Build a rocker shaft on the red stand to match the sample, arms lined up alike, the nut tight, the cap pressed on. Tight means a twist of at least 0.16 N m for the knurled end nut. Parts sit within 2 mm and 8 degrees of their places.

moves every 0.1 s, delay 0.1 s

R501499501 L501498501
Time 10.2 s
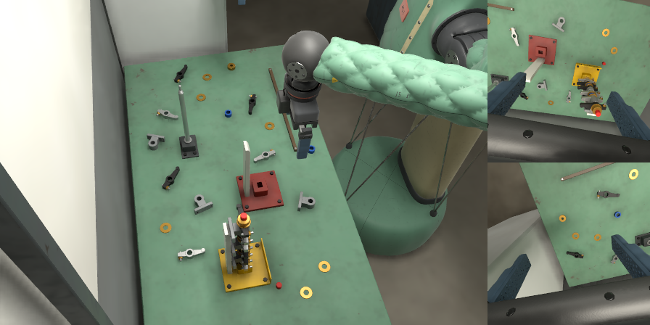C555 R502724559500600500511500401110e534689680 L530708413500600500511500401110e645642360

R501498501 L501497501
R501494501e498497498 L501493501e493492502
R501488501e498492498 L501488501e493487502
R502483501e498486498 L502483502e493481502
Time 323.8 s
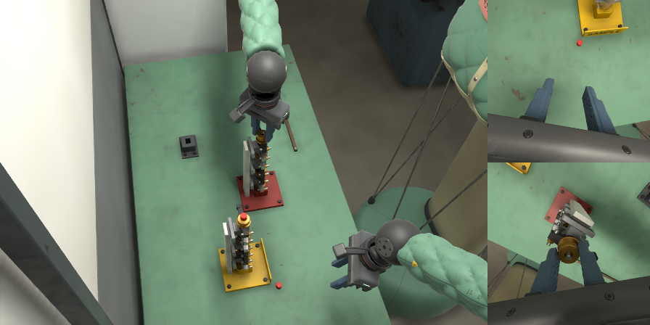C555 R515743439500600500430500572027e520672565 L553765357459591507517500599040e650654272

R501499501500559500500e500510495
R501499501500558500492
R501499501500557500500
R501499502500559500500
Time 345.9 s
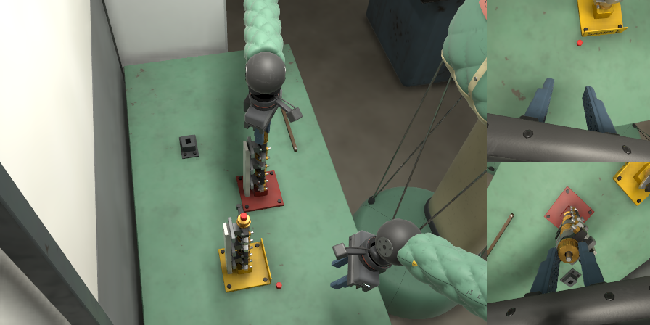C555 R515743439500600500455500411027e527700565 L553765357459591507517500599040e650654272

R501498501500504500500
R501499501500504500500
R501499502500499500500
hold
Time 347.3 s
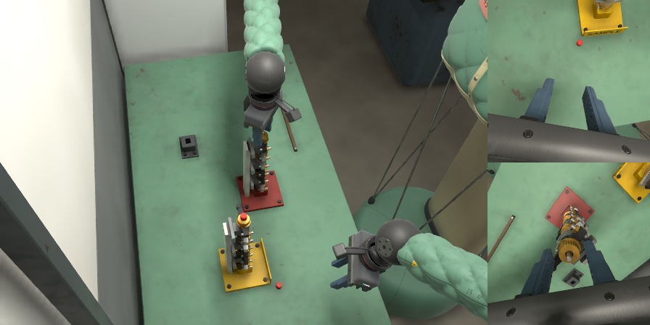C555 R515742439501600500453500412042e527699565 L552766357459591507517499599040e649654272

R500477505500485500500e495486499 L480515509498494493500e457516508
R500483509500473499500e496484506 L472526513499491489500e438519514
R500488518499462497500e499483513 L464535515499488486500
R501495526499457495500e503489519 L461541515499486484500
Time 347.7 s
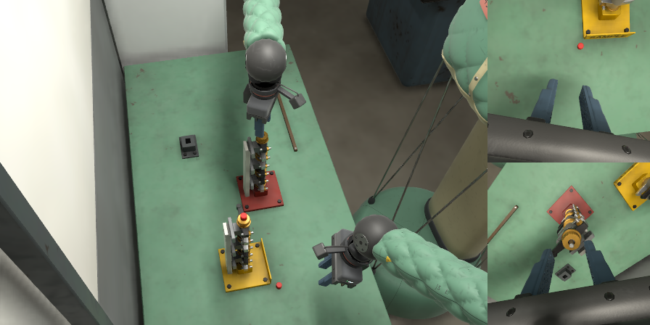C555 R515735441501600500478500402042e526693568 L543774361470595503507499600031e626660278

R502500532500455495500e505491521 L463543515500486483500
R504504534501454495500e505492520 L469542513501487484500
R504505534502454496500e505491518 L477538509502489487500
R504505534503455496500e505491517 L486531505501492491500
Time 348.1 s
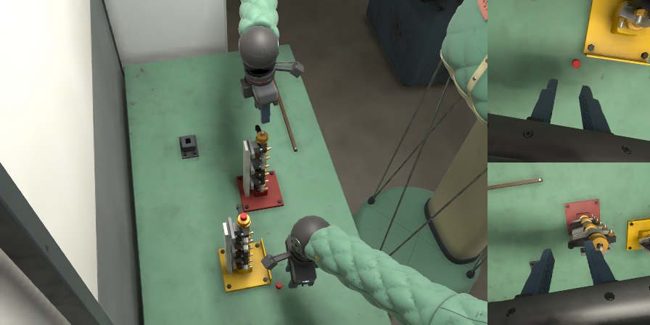C555 R515736454508600503542500409042e529689578 L528793366493600499487500599031e601667290

R504507535504454496500e505491517 L493521503501496495500
R504509536505454496500e505492516 L498512502500499498500
R503510536505454497500e506491517 L500505500
R503509537505454498500 L500500501
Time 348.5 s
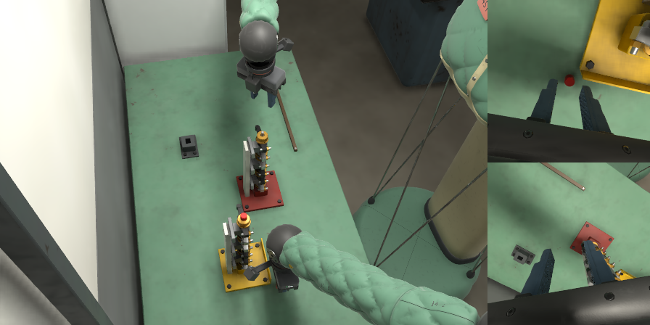C555 R517739469507599514589500455042e532685587 L525801367500600500482500598031e595670294

R503511538505453499500
R503512537505454500500
R503512538506454501500e512488525
R503512539506453502500e516487530
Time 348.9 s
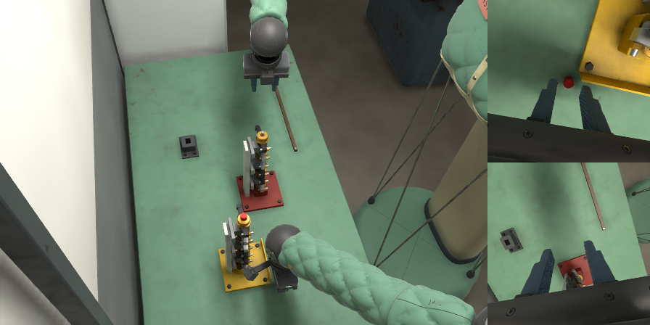C555 R518745484495597523598500520042e537680598 L525802368500600500482500598031e595670294

R503512538505454503500e520487533
R504513539504453503500
R504514540504453504500
R504515540503454505500
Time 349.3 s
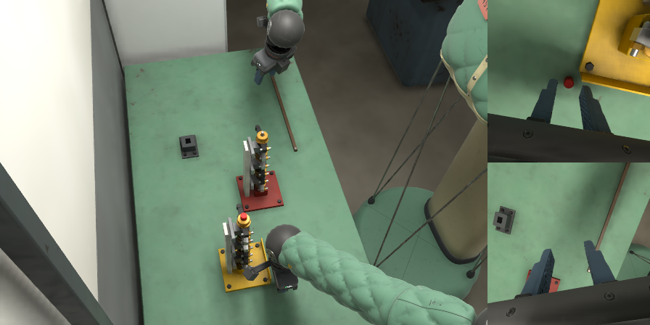C555 R519750498479595521570500571042e545675610 L525802367500600500482500598031e595670294

R504516541502454505500
R504516541501454505500e554487550
R504517541500455505500e559486549
R504516537499458504500e556486541
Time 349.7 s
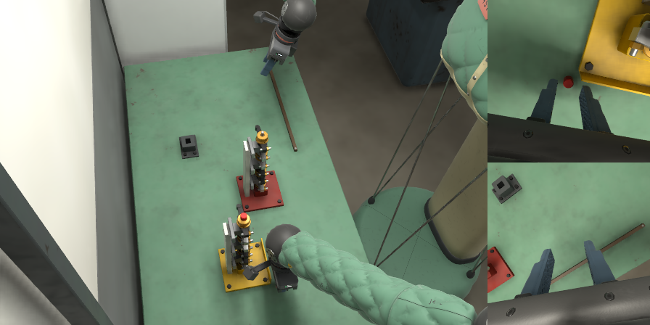C555 R520757516462592501503500600042e572669636 L525801368500600500482500598031e595670294

R504516532499463503500
R502513524499470503500
R501509513499481502500
R501504505500489501500
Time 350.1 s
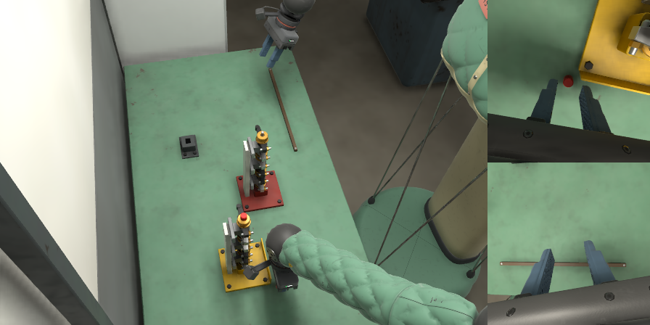C555 R521764529462591481456500590042e589666646 L525801368500600500482500598031e595671294

R501501500500495500500
R501499500
hold
R501498500500500500500
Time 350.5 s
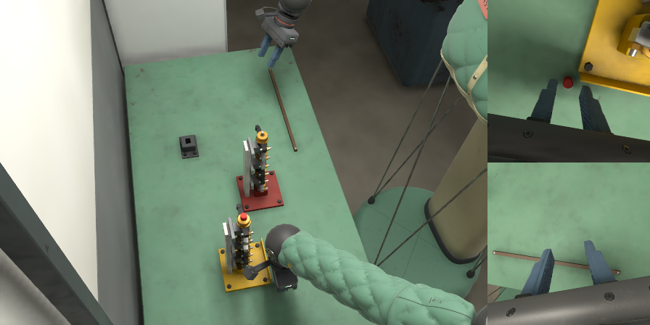C555 R521765530463591479450500587042e591665647 L524802368500600500482500598031e595671294

hold
R501498499
hold
hold
R501498498 L501499498
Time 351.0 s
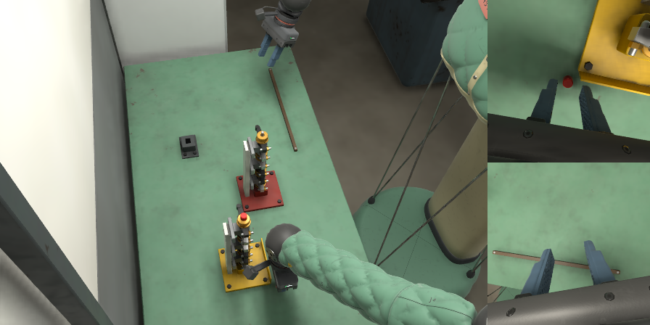C555 R521765530463591479450500586042e590665647 L525801368500600500482500598031e595671294

R502498497 L502499498
R502498497 L502499498
hold
R501499499
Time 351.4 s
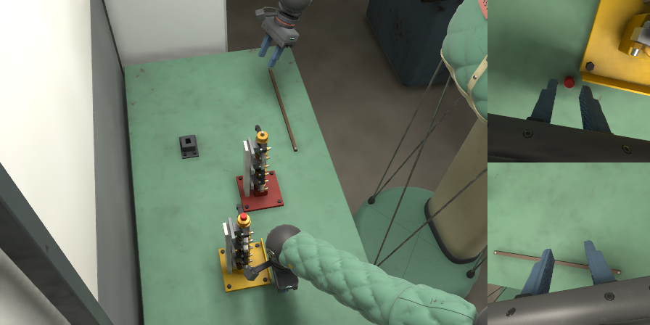C555 R521765529463591479450500586042e590666647 L525802367500600500482500598031e595670294

hold
hold
L500503500
L500507500
L501510499
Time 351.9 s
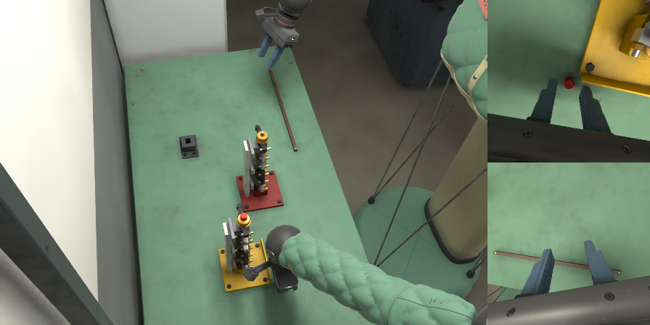C555 R521765529463591479450500586042e590666647 L525803367500600500482500598031e595671294

L501510499
L501508499
L501504500
L501501499
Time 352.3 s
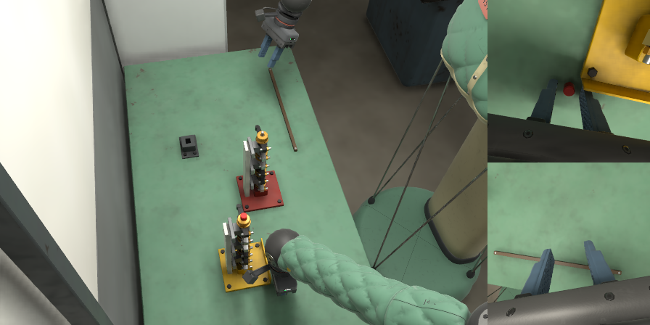C555 R521765529463591479450500586042e590666647 L524807367500600500482500598031e594674295

hold
L501499499500500500469
hold
hold
hold
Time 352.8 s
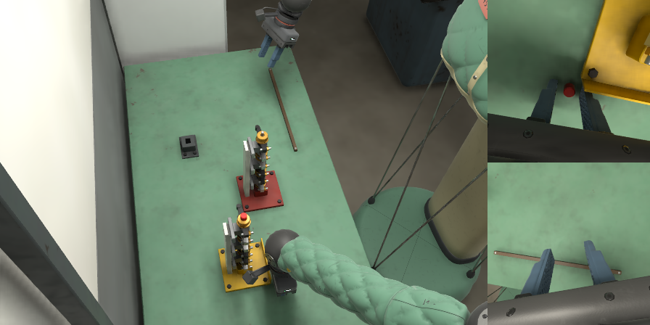C555 R521765529463591479450500586042e590666647 L524807367500600500482500598016e594674296

hold
hold
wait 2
L501490500
L501480500
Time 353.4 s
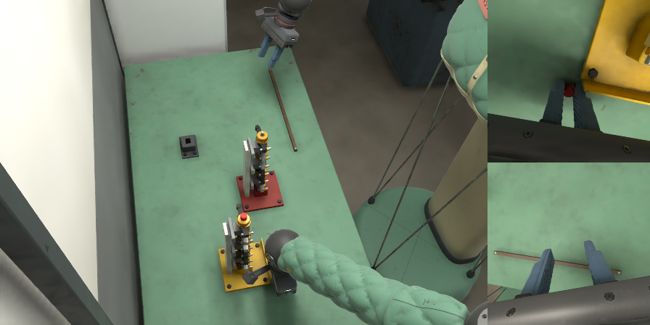C555 R521765529463591479450500586042e590666647 L524806367500600500482500598014e594673295

L503469499
L506461499
L510451503e510476491
L512444508e509472492
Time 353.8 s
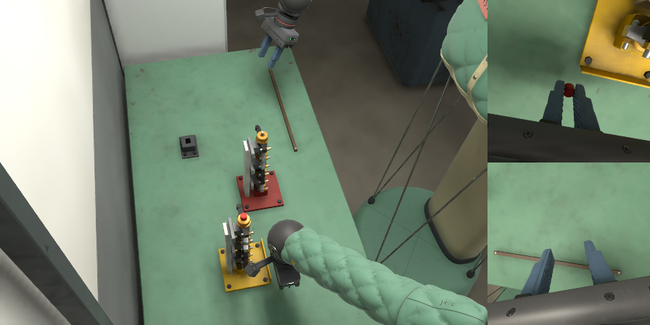C555 R521765529463591479450500586042e590666647 L526793367500600500482500598014e598668292

L511442519
L508445528
L503448538
L498453544e475481515
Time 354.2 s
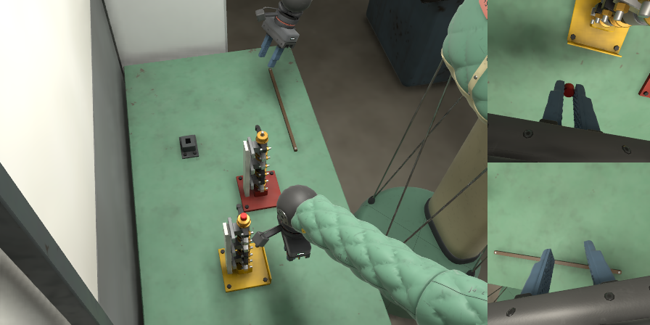C555 R522765529463591479450500587042e590666647 L529770376500600500482500598014e601658289

Re494499497 L494456549e467481522
L492459551e464483525
L491463553e460487531
L488464555e458487535
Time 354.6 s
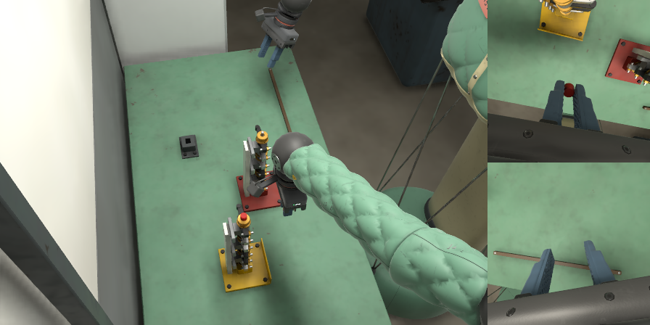C555 R521765529463591479450500586042e589665646 L526751400500600499482501598014e587648300

L487468556e458488537
L485471557e458490540
L484474557e458492544
L483478556e460494545
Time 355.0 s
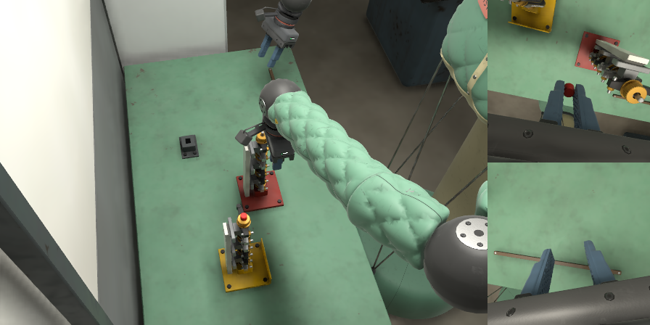C555 R521765529463591479450500586042e589665646 L520739424500600499482501598014e570642316

L486485545e468497539
L490491533
L495497517
L499500506
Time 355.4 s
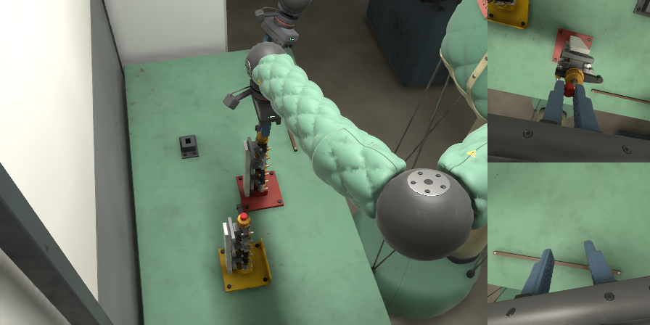C555 R521765529463591479450500586042e589665646 L515735438500600499482501598014e562640326

hold
hold
hold
hold
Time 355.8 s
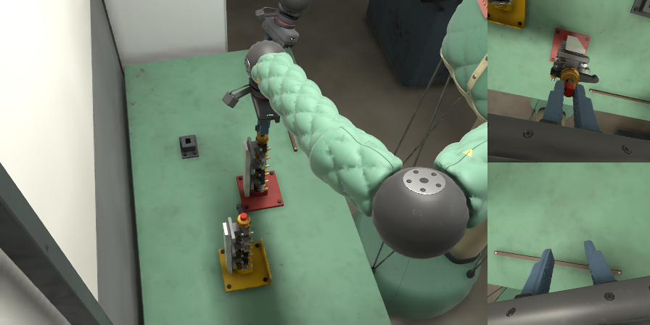C555 R521765529463591479450500586042e589665646 L515736439500600500482500598014e561641328

hold
L502501499
L502503499
L502504499
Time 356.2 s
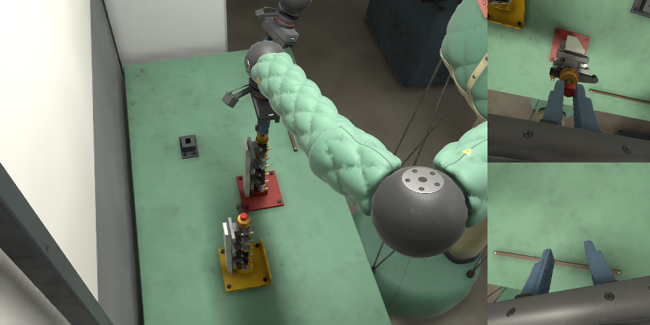C555 R521765529463591479450500586042e589665646 L515737439500600500482500598014e561642328

L501503499
L501503499
L501503499
L502503499
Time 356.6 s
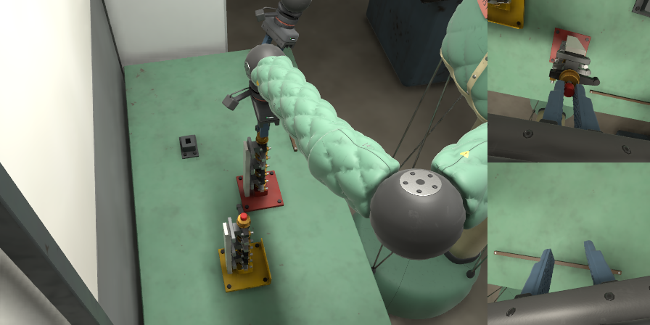C555 R521765529463591479450500586042e589665646 L515738439500600500482500598014e560642328

L502503499
L502503499
L501502499
L501501499
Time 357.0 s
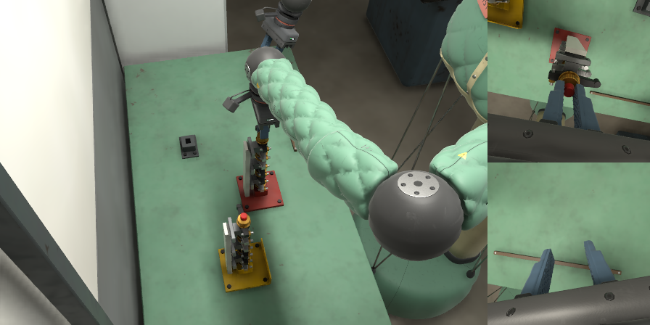C555 R521765529463591479450500586042e589665646 L515740439500600500482500598014e560644328

L501502499
L502503499
hold
L501504499
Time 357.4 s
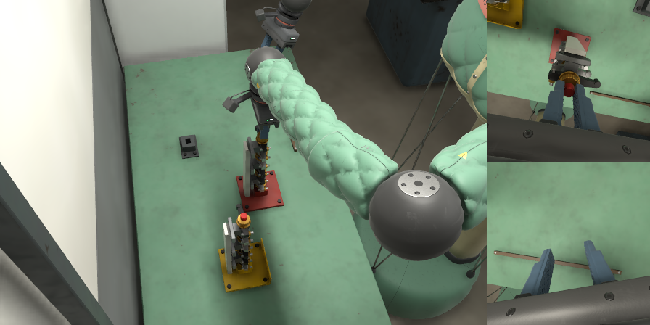C555 R521765529463591479450500586042e589665646 L515740439500600500482500598014e560644328

hold
hold
L502500499
L502498499
R501498499 L502497499
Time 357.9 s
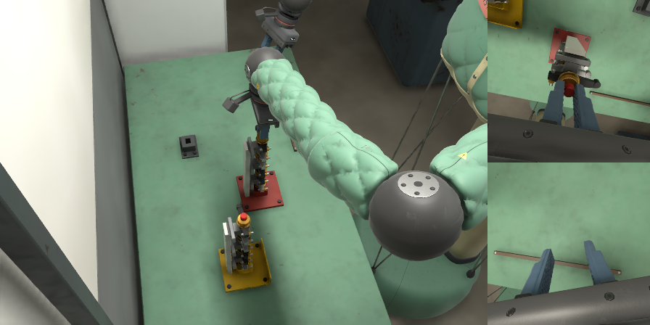C555 R521765529463591479450500586042e589665646 L515740439500600500482500598014e560644328

hold
hold
hold
L502497499500500500520
hold
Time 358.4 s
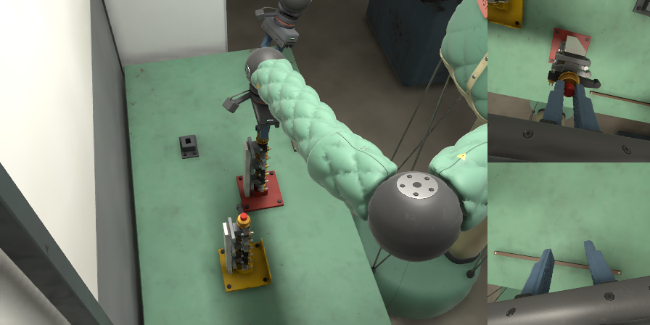C555 R521765529463591479450500586042e589665646 L515740439500600500482500598014e560644328

L501497499
hold
L501496499
L501491499e498497503
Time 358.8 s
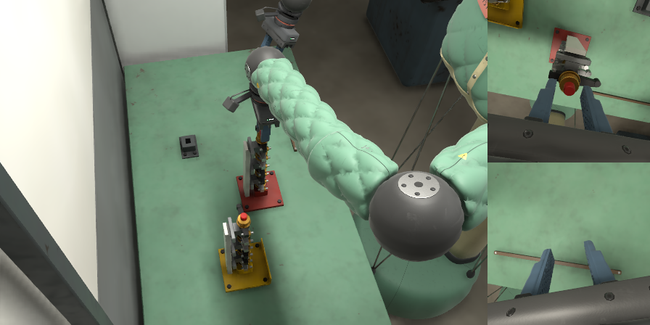C555 R521765529463591479450500586042e589665646 L515739439500600500482500598034e560644328

L502482498e500492501
L504474496e503488498
L510470489500501500540e509487490
L519470479500501500540e517486481
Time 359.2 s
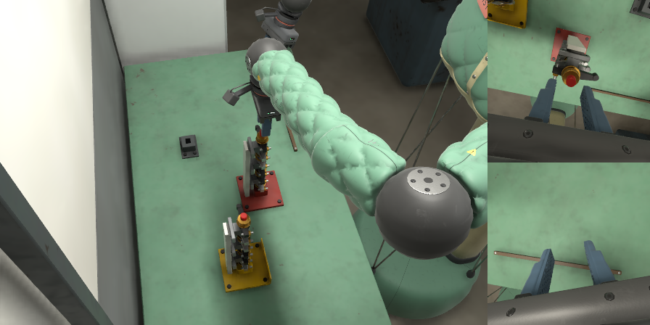C555 R521765529463591479450500586042e589665646 L516730437500600500482500598037e563638325

L527475467500500500540e526488471
L534482458500500500521e534494463
L538487453e540497459
L540491451e544499459
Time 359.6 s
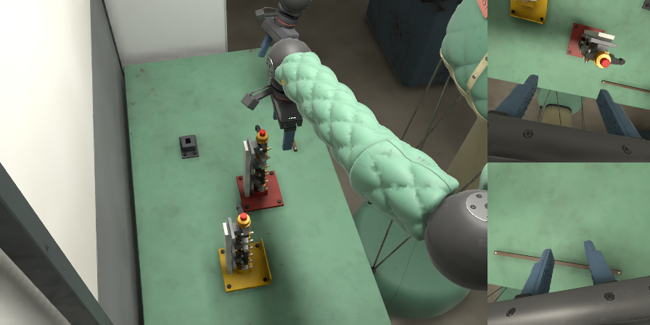C555 R521765529463591479450500586042e589665646 L529722421500600500482500598080e578633309

L538494454e544502462
L533496461e539504469
L526498469e531505477
L519499477e523503484
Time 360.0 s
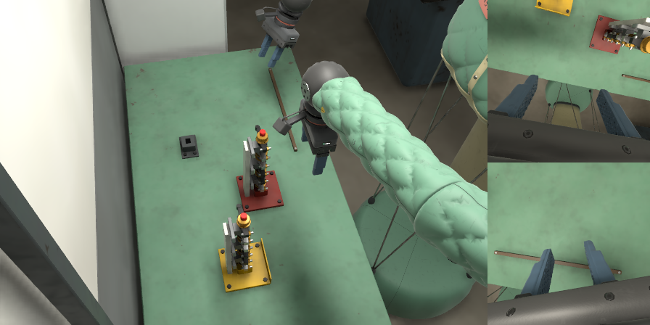C555 R522765529463591479450500586042e590665646 L542721405500600500482500598080e596634295

L512499486
hold
L502499498
hold
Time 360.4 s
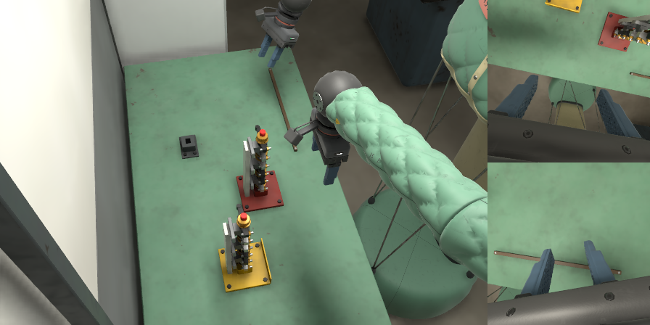C555 R521765529463591479450500586042e590666647 L545721401500600500482500598080e600634292

hold
hold
hold
hold
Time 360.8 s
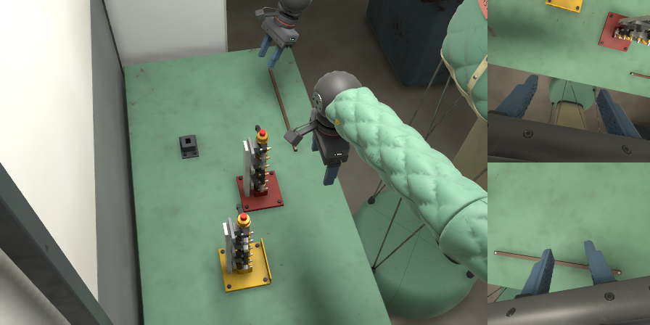C555 R521765529463591479450500586042e589666646 L545721401500600500482500598080e600634292

hold
hold
hold
hold
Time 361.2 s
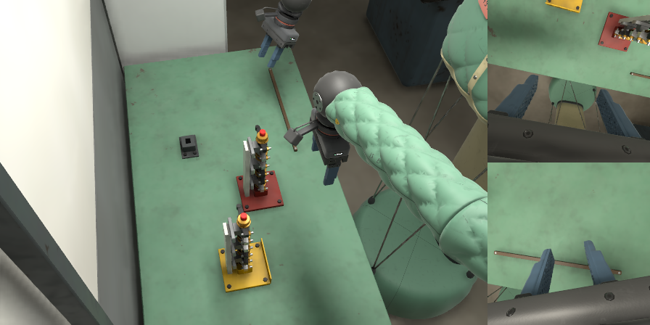C555 R521765529463591479450500586042e589666646 L545721401500600500482500598080e600634292

done
